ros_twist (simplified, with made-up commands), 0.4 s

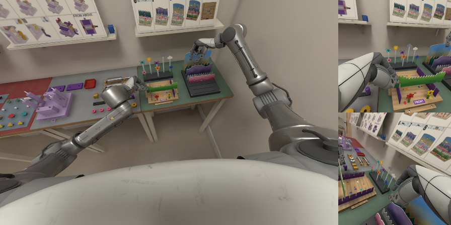R 719 -217 196, 0 35 -94, 75 62 23, 3, tips 16 36 134, 17 65 136, 7 47 80, -11 44 71. L 588 76 124, 25 -59 -77, -97 -22 -15, 0, tips 18 -46 133, 18 -57 135, 7 -48 68, -11 -46 60. Base. Camera 122 -8 620, 50 -5 -86, -11 -99 0

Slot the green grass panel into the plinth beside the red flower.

right_twist: {linear: {x: 0.000, y: 0.000, z: 0.000}, angular: {x: 0.00, y: 0.00, z: 0.00}}
right_gripper: {position: 0.004}
right_thumb: {thumb_x: 0.000, thumb_y: 0.000, thumb_z: 0.000}
right_index: {index_x: 0.000, index_y: 0.000, index_z: 0.000}
right_middle: {middle_x: 0.000, middle_y: 0.000, middle_z: 0.000}
right_ring: {ring_x: 0.000, ring_y: 0.000, ring_z: 0.000}
left_twist: {linear: {x: -0.020, y: -0.002, z: -0.029}, angular: {x: 0.00, y: -0.02, z: 0.00}}
left_gripper: {position: 0.000}
left_thumb: {thumb_x: 0.000, thumb_y: 0.000, thumb_z: 0.000}
left_index: {index_x: 0.000, index_y: 0.000, index_z: 0.000}
left_middle: {middle_x: 0.000, middle_y: 0.000, middle_z: 0.000}
left_ring: {ring_x: 0.000, ring_y: 0.000, ring_z: 0.000}
cmd_vel: {linear: {x: 0.000, y: 0.000}, angular: {z: 0.000}}
